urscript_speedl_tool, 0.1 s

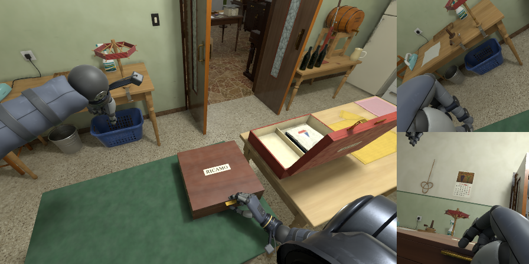R 141 740 359, -80 41 43, -16 -84 52, 17, tips 15 22 124, 15 64 124, 7 44 74, -10 40 66, -22 39 60. L -275 368 455, -4 100 7, 51 9 -86, 0, tips 14 -39 124, 19 -49 125, 6 -44 68, -10 -41 61, -21 -40 55. Base. Head -28 43. Camera 1625, 0 68 73, 100 0 0

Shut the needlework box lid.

speedl(in_tool([0.004, 0.015, -0.004, 0.00, 0.00, 0.00]), a=5) # right
rq_move(194) # right
set_thumb([0.000, 0.000, 0.000]) # right
set_index([0.000, 0.023, 0.009]) # right
set_middle([0.000, 0.000, 0.000]) # right
set_ring([0.000, 0.000, 0.000]) # right
set_little([0.000, 0.000, 0.000]) # right
speedl(in_tool([0.000, 0.000, 0.000, 0.00, 0.00, 0.00]), a=5) # left
rq_move(255) # left
set_thumb([0.000, 0.000, 0.000]) # left
set_index([0.000, 0.000, 0.000]) # left
set_middle([0.000, 0.000, 0.000]) # left
set_ring([0.000, 0.000, 0.000]) # left
set_little([0.000, 0.000, 0.000]) # left
set_base([0.000, 0.000, 0.00])
set_head([0.00, 0.00])
